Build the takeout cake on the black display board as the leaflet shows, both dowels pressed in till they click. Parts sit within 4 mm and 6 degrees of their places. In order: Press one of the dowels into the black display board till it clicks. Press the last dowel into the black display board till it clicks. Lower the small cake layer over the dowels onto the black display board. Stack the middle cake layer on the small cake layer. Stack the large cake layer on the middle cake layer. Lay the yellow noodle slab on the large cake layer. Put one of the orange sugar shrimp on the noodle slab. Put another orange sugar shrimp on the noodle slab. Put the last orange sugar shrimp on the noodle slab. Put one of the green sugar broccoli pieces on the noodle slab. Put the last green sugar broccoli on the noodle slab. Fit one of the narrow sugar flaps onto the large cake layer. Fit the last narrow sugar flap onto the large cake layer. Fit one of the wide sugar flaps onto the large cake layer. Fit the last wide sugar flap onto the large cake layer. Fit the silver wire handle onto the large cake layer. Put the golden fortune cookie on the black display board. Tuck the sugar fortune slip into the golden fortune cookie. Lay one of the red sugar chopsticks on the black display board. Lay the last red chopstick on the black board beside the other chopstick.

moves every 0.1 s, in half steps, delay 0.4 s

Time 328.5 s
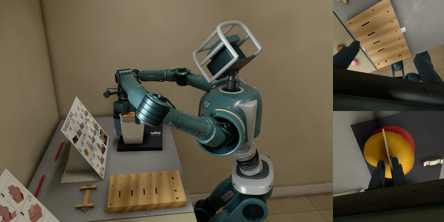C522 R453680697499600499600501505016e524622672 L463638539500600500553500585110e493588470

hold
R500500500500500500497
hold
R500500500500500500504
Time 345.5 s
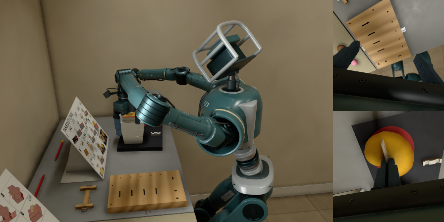C522 R453679697500600500600500505002e524620671 L463638539500600500553500585110e493588470

hold
hold
R500500500500500500513
hold
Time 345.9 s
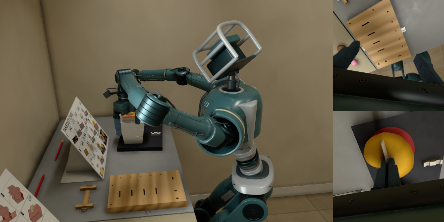C522 R453680698500600500600500504002e524621671 L463638539500600500553500585110e493588470

hold
hold
hold
hold
hold
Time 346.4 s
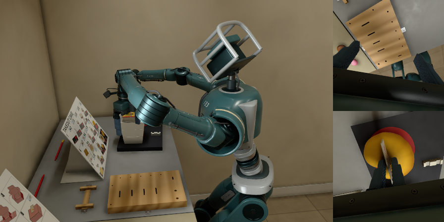C522 R453680698500600500600500504015e524621671 L463638539500600500553500585110e493588470

hold
R497500500
R497500500500500500491
hold
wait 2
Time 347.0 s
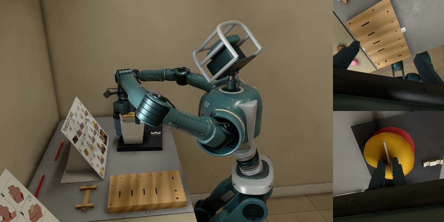C522 R453680698500600500600500504015e524621671 L463638539500600500553500585110e493588470

hold
hold
hold
hold
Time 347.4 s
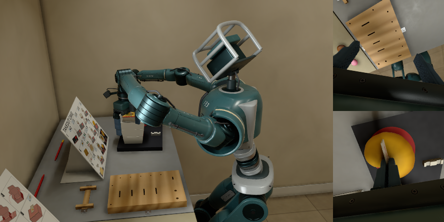C522 R453680698500600500600500504003e523621671 L463638539500600500553500585110e493588470

R500500500500500500513
hold
hold
hold
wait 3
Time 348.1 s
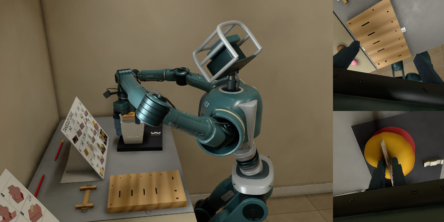C522 R453680698500600500600500504016e523621671 L463638539500600500553500585110e493588470

hold
hold
hold
R500480500 L499490483500498500460
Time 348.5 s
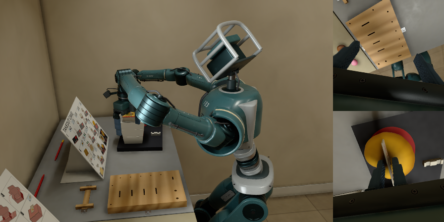C522 R453680698500600500600500504016e523621671 L463638539500600500553500585110e493588470

R503458497 L498482460500496500460
R516438484 L495486431500492500460
R533432470 L494500409500488500460
R551448455e571448545 L494512401500482500460
R565468444e578462547 L492518403500478500460
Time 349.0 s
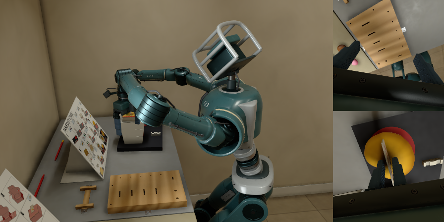C522 R453679698500600500600500504016e523620671 L462637538500600500552500585104e493588469

R573486437e577480543 L493524404500476500460
R574494433 L494526401499474498460
R579500429 L492530400499472498460
R579506429 L491532398498470501460e544548453
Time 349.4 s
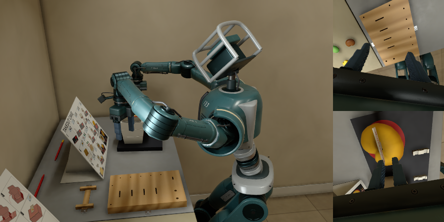C522 R459666691499600501600501505016e534611678 L461637520500600501544500590068e500594456

R578512431 L491534398498470501500
R576516429497500497500 L492534400500470500500
R570520437 L492536400499470498500
R561524445 L491536401497472500500
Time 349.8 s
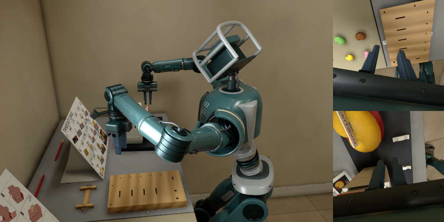C522 R475664677499600501600501504016e550608686 L460642498500600501525499597032e509605444

R545524460 L492538403498472501500
R528522474 L492540403498470501500
R513514487 L491542401500470500500
R505506496 L491542404500472500500
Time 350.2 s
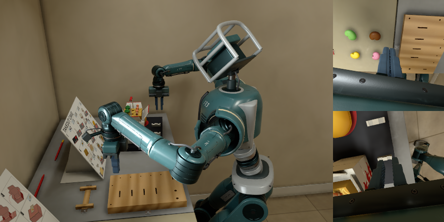C522 R491667662499600500600501505016e561610690 L459650476500600501502499600000e518617436

L491544404498472501500
L492546405498472501500
L490548407498474501500
L490550410498476501500
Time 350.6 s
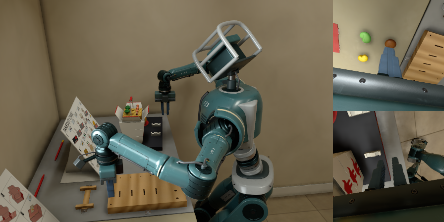C522 R498671656500600500600500504016e564612692 L457659454500600501480499598000e525626432

L492554418500482500500
L494554433500488500500
L493546454498492501500
L494534474
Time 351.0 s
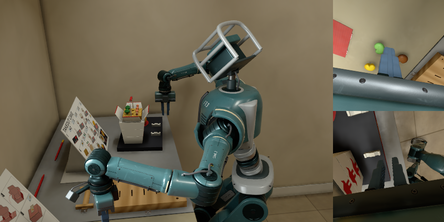C522 R498671656500600500600500504016e565612692 L456669433500600501460499592000e529630431

L497518490
hold
hold
hold
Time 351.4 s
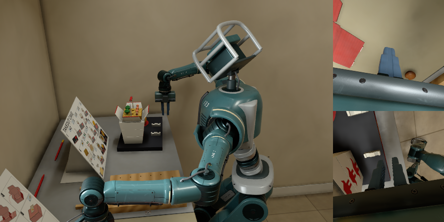C522 R498671656500600500600500504016e565612692 L455680418500600501451500587000e529630431

hold
hold
L498500501
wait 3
B502497494
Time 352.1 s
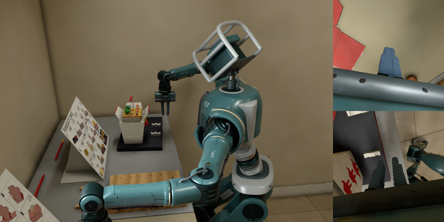C522 R498671656500600500600500505016e564612692 L455683417500600500451500587000e528630431

B505492481
B509487466
B512482453
B515477442
B517473434
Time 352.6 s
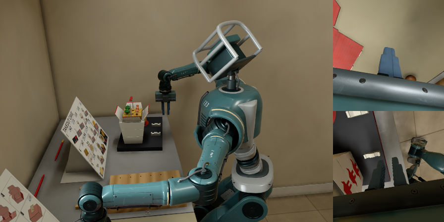C522 R499671658500600500600500503016e565612692 L453683419500600500452500588000e527629432

B518472430
B518472429
B517473432
B515476439
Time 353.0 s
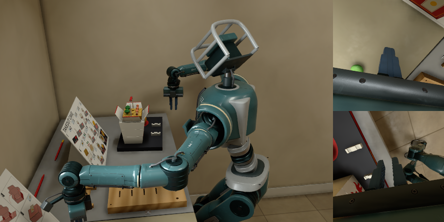C522 R512671678500600500599500488016e581612701 L430683450500600500466500594000e508629448

B513479449
B510485461
B507490475
B503496490
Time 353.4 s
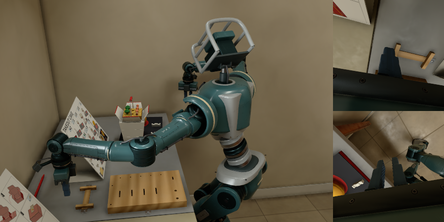C522 R536672703500600500594500467016e607612711 L406683497500600500486500599000e482629480

hold
hold
L477496516503502503500 B500500499
L451494532505502509500
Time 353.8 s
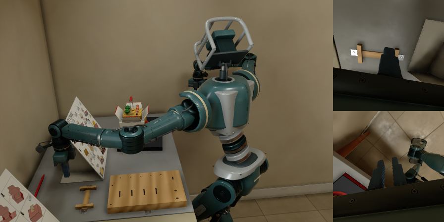C522 R549672714500600499590500457016e624612714 L399683522500600500497500600000e471629500

L426502533508500522500
L412514526514500533500
L405524524520500540500
L401530528521500545500
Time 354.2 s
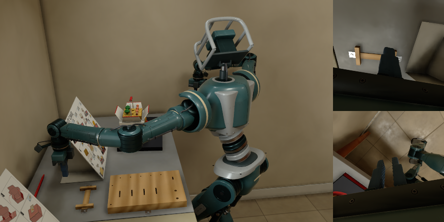C522 R549671713500600500590500457016e624612714 L395682524498600502498498600000e469628502

L401532528521500547500
L405534524521498545500
L419536518518498537500
L435536515511498529500
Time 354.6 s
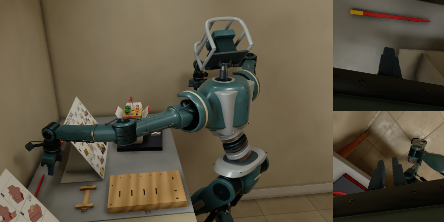C522 R549671714500600500590500457016e624612714 L376686530474596513500487599000e464625508

L456530510508498519500
L474522503505500512500
L487512500
hold
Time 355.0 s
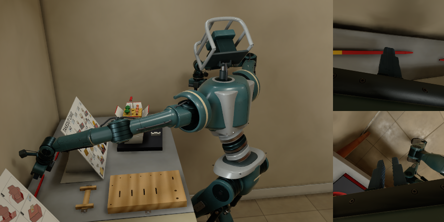C522 R549671714500600500590500457016e624612714 L358694536448582525505474596000e459627515

hold
hold
hold
hold
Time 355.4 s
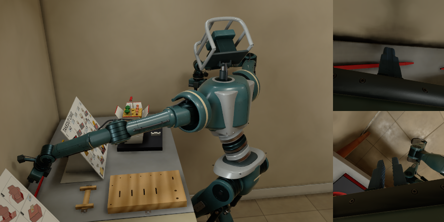C522 R549671714500600500590500457016e624612714 L353698537442577527507472596000e455631521

L502500499
hold
L500500497
hold
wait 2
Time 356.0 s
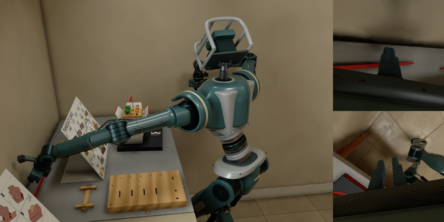C522 R549671714500600500590500457016e624612714 L353698536442577527507472596000e456631521

L507506496500498500500
L513512494500496500500
L511516494
L503516497
L500518500
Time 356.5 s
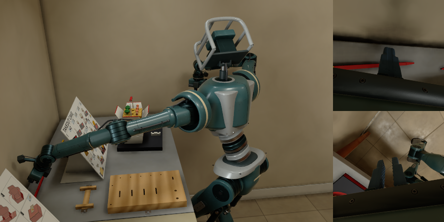C522 R549671714500600500590500457016e624612714 L353698536442577527507472596000e456631521

L498518501
L500518500
L500516500
hold
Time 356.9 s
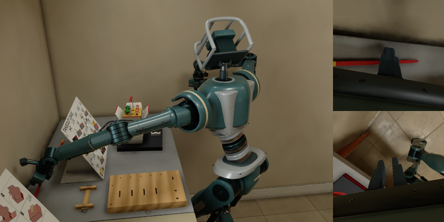C522 R549671714500600500590500457016e624612714 L355701535442577526506472596000e457632519

hold
L500500500
hold
L503500500
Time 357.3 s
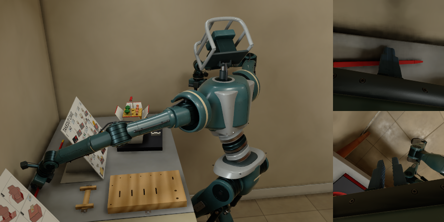C522 R549671714500600500590500457016e624612714 L355705535442577526506472596000e456634520

L515500503
L531500503
L541500502
L545500504
L548500507
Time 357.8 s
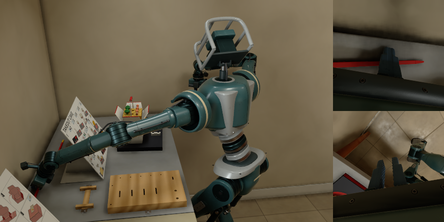C522 R549671714500600500590500457016e624612714 L355705535442577526506472596000e456634520

L548502507
L539500507
L529500504
L517500502
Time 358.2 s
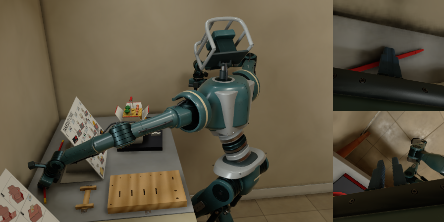C522 R549671714500600500590500457016e624612714 L363705536442577526506472596000e462630511

hold
hold
hold
R500482500 L500478500
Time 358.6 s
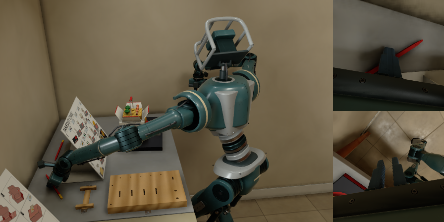C522 R549671714500600500590500457016e624612714 L371705538441577526506472596000e468630504

R500460500 L506456498499500496540
R500436500 L524438488493500482540
R501418502 L542430476486502467540
R501406502 L563434463479502453536
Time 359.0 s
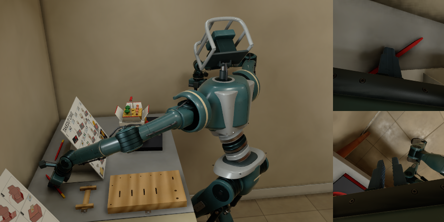C522 R549671714500600500590500457016e624612714 L372705538442577526506472596000e468630503

R500406500e491464492 L577446455473502442500
R499414498 L581458451473502442500
R500428500 L577470455477502447500
R502452499 L560484466482500463500
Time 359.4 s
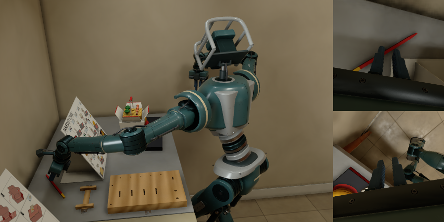C522 R549656714499600500590500457016e624609713 L379691534456587520502478598022e472630499

R500476497 L540498480489500478500
L521504488
R498498501
hold
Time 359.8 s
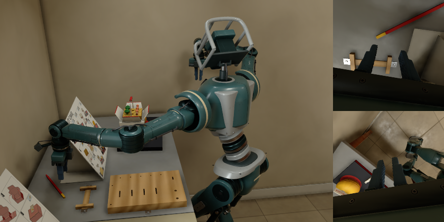C522 R549638714499600499590500457016e622602712 L395682524493600503497497600045e471628500

hold
hold
hold
Re503490495
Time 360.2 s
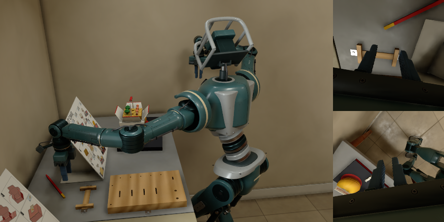C522 R549636713500600499590500457016e622601711 L399682522500600500497500600045e471628500

Re507476489
Re506468485
Re506466482
Re505466481
R500500500e505464481
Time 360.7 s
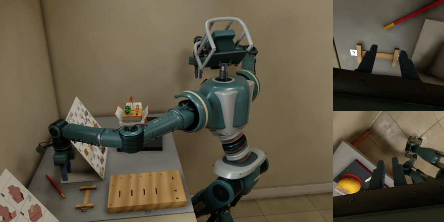C522 R549636713500600499590500457016e622600711 L399683522500600500497500600045e471628500

Re503462479
Re501462476
hold
Re501488492
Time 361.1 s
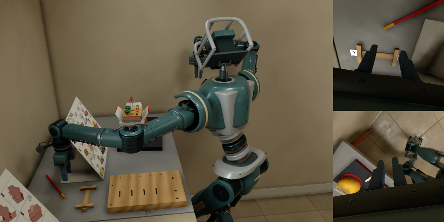C522 R549636713500600499590500457016e623593707 L399683522500600500497500600045e471628500

hold
R502500499
hold
hold
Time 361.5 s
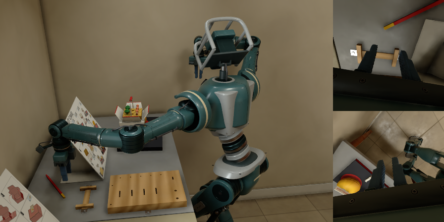C522 R549636713499600500591500458016e623586703 L399683522500600500497500600045e471628500

B503497507
B511491522
B519484540
B526479553
B528476558
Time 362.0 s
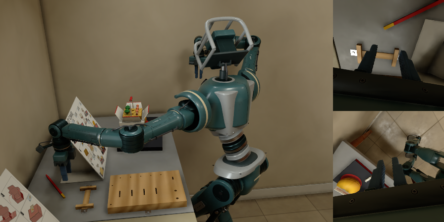C522 R549636713500600500591500458016e624585703 L399682522500600500497500600045e471628500

B527478555
B522482545
B513489528
hold
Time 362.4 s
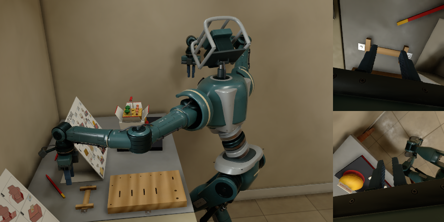C522 R535636719499600500595500468016e610585717 L406682513500600500486500599045e480628499

hold
hold
hold
hold
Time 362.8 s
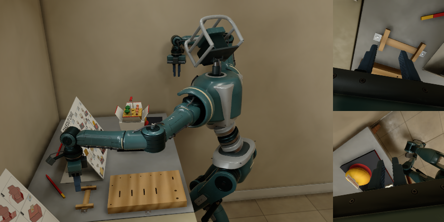C522 R515636726500600499598500481016e590585733 L416683504500600500472500596045e491628500

hold
L489496509501488502500
L478492521504472502500
L469496528507454502500
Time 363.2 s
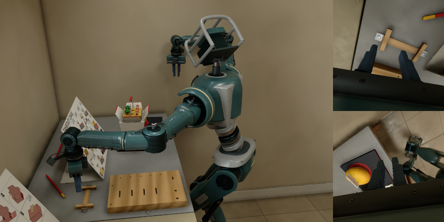C522 R516636725500600500598500481016e590585733 L416683503500600500473500596045e491628500

L466506528510438502500
L465512527511432504500
L466512525513432503500
L469512526513432500500
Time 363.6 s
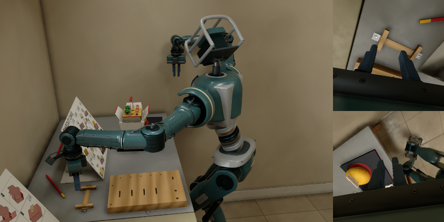C522 R516636725500600500598500481016e590585733 L414682505499600501463498593045e489628501

L469514526513432500500
L468516524514432499500
L468516524516432497500
L469516526516432497500
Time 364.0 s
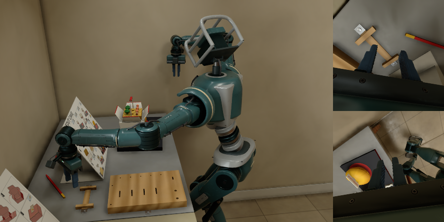C522 R515636725500600500598500481016e590585733 L406684511494600508424491564045e484627504

L469518526517432496500
L471518524519432495500
Re500500500 L471518524521434493500e481498518
L471520524518440493500
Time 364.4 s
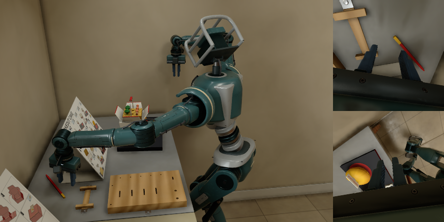C522 R515636725500600500598500481016e590585733 L399687516489598514402487516045e480627508

L471520524516446494500
L475522520513462494500
L482518515507478496500
L490510510502490499500
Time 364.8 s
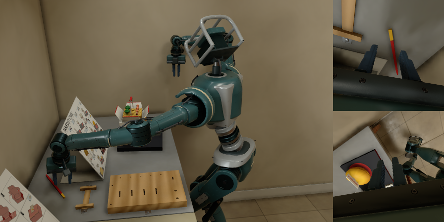C522 R515636725500600500598500481016e590585733 L393691522484597520407492465045e476627511

L498502504500496500500
hold
hold
L493512504500502500476
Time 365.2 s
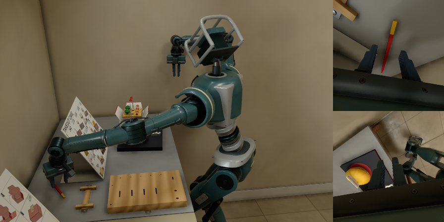C522 R515636725500600500598500481016e590585733 L387696527481595524422500438045e471628516

L485522510
L484526516
L483526517
L484526518
